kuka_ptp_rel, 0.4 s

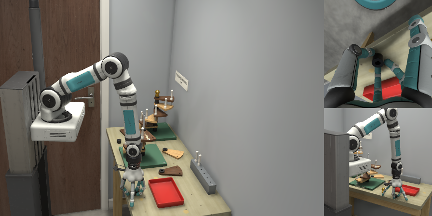R joints 18 51 120 -7 8 -26, 443 -130 -4, 1 -2 -100, 96 26 0, 35, tips 0 -25 146, 96 -31 142, 15 20 146, -16 21 146, -103 -34 138. Torso joints 799. Base. Camera 409 -1472 1017, 10 92 -38, 99 -8 7

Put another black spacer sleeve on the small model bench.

PTP_REL {A1 -0.59, A2 -5.82, A3 2.85, A4 3.64, A5 2.89, A6 -4.77}
GRIP(35.6)
SET_thumb({thumb_x 0.0, thumb_y 5.4, thumb_z 0.3})
SET_index({index_x 10.9, index_y -3.8, index_z -8.7})
SET_middle({middle_x -3.4, middle_y -4.5, middle_z 0.1})
SET_ring({ring_x 3.2, ring_y -4.8, ring_z -0.2})
SET_little({little_x -4.2, little_y -1.5, little_z -4.2})
